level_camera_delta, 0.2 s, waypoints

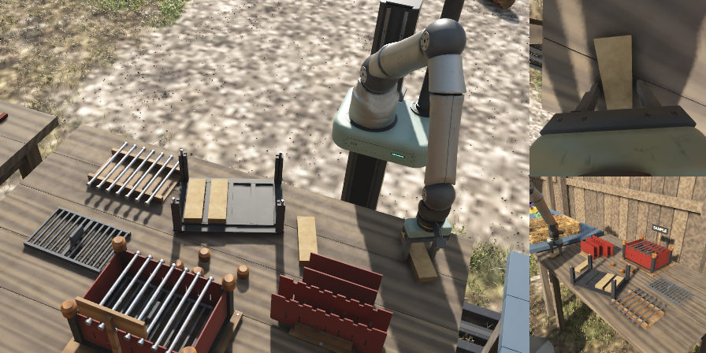R 453 1168 963, 0 100 0, -99 0 -12, 68. Base. Camera 1189, 2 68 73, 100 -3 0

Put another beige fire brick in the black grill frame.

R500500500500500500460 B500500500
